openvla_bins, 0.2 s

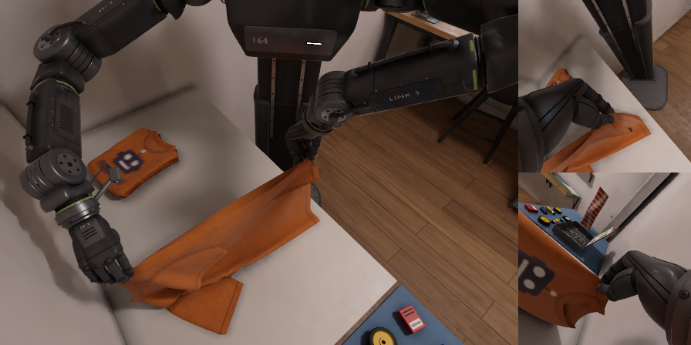R -234 173 517, 18 76 62, 58 43 -69, 0, tips 13 35 103, 14 49 106, 3 46 105, -11 40 103, -23 41 91. L 116 -43 677, 18 75 63, 58 44 -69, 0, tips 11 -30 105, 19 -41 105, 7 -43 107, -11 -38 102, -23 -40 92. Base. Camera 738, -1 -61 -79

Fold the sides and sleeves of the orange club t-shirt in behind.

121 127 141 128 128 128 0 128 128 128 128 128 128 128 128 128 128 128 128 128 128 128 121 128 142 128 128 128 0 128 128 128 128 128 128 128 128 128 128 128 128 128 128 128 128 128 128
